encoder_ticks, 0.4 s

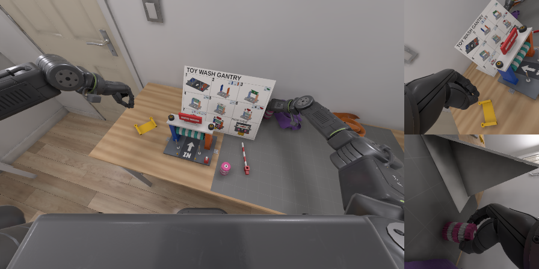R joints 52 46 -59 50 110 -39 -106, 662 -381 59, 54 -19 -82, 34 94 0, 36, tips 13 13 105, 20 61 106, 5 61 105, -8 34 55, -18 33 50. L joints 104 75 -105 113 91 -51 3, 499 280 254, -1 1 -100, -82 57 1, 0, tips 13 -37 103, 21 -43 105, 5 -42 105, -8 -35 51, -18 -34 46. Torso joints 744. Base. Head 0 56. Camera 124 0 622, 55 0 -83, 1 -100 0
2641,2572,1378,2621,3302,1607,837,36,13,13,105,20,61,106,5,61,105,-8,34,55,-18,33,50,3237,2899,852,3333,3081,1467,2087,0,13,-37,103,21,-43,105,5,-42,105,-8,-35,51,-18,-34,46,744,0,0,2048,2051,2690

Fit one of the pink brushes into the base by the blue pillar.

2641,2571,1379,2619,3303,1607,836,18,14,33,101,19,52,104,5,52,103,-8,34,52,-17,33,48,3237,2899,852,3333,3081,1467,2087,0,14,-39,102,20,-42,105,5,-41,104,-8,-35,50,-17,-34,46,744,0,0,2048,2052,2690
